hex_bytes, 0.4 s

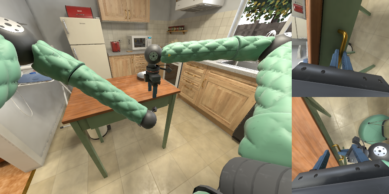R 36 292 497, 0 100 0, 28 0 -96, 71. L -66 454 490, -36 53 77, 23 85 -48, 12. Base. Camera 1240, 0 55 84, 100 0 0

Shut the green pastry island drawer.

80080080080080080059E7FA7DB83B800800800FF0800800800
